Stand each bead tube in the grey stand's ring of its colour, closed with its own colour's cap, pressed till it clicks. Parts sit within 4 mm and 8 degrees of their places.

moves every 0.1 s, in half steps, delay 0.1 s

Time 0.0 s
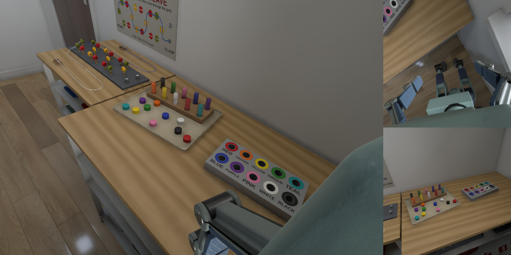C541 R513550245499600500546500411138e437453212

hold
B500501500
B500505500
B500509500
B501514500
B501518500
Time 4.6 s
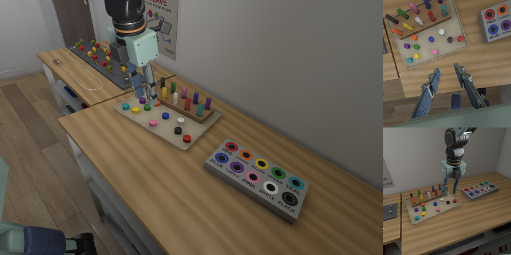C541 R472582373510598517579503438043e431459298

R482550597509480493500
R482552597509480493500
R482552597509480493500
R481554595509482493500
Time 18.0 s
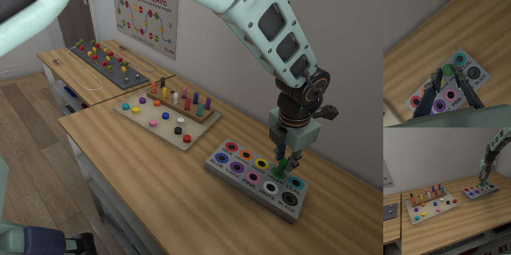C541 R574607343532594514540500408036e483496302

hold
R500500500
R500490500
R500468500
R491454507
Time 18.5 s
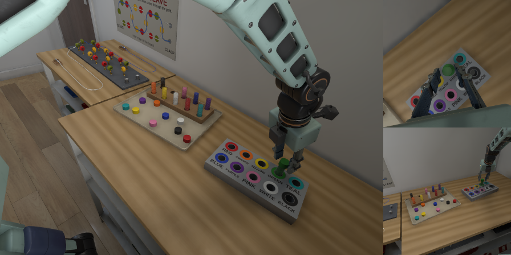C541 R574606343532593514540500408043e483495302

R476458517500498500500
R456466536498496500500
R434476552498492502500
R419486564498490502500
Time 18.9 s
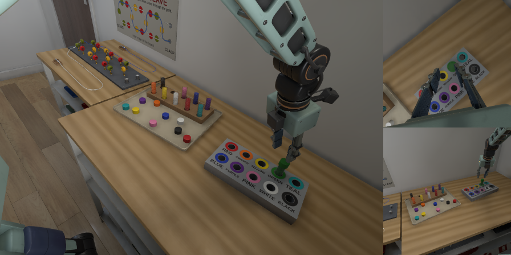C541 R569597347533593515541500409043e477489303

R414494567498490502500
R412502569497490504500
R414506567497488504500
R412510569499486504500
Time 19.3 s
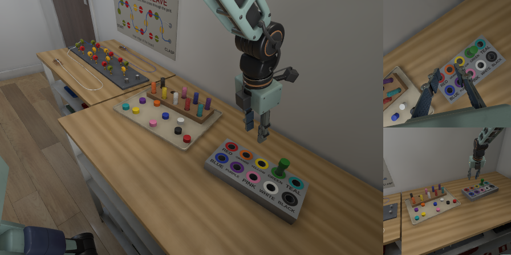C541 R550595361530594515548499412043e468482309

R412512569499486504500
R412518567497486504500
R414520569497486504500
R414522569499488504500
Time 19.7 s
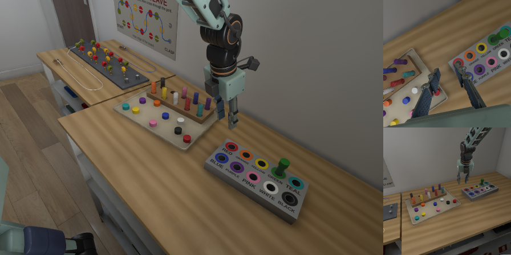C541 R531598376526595516557499418043e461480316

R416524567499488504500
R415530565499488504500
R417536565499488504500
R423542560500490502500
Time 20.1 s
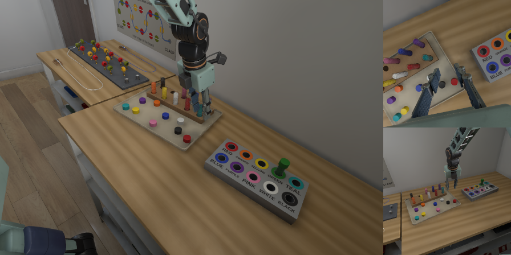C541 R513604390522596517564499423043e454482324

R438548550500492502500
R458548533
R480544517500498502500
R494530503
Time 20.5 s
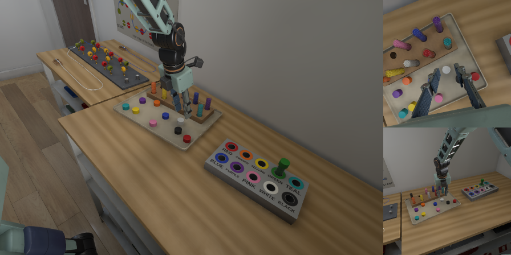C541 R499614401519597518568500427043e451487333

hold
R500502500
hold
hold
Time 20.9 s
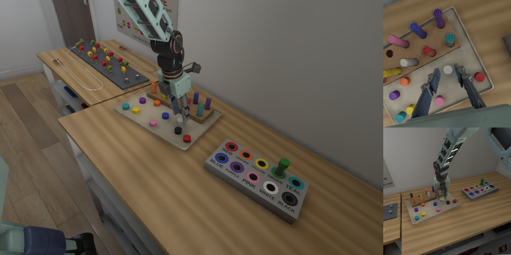C541 R498617402519597518569500427043e451490334

R500510498
R500522498
R502526498
R502518500
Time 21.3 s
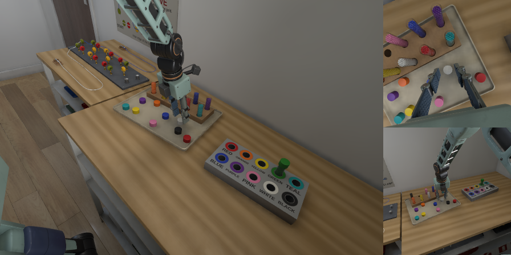C541 R498620401519597518569500427043e452491335

R500512500
R500508500
R500504500
hold
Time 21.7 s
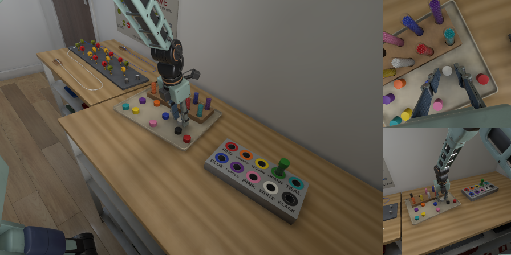C541 R498623401519597518569500427043e453493336

R500500500500500500460
R500500500500500500460
R500500500500500500460
hold
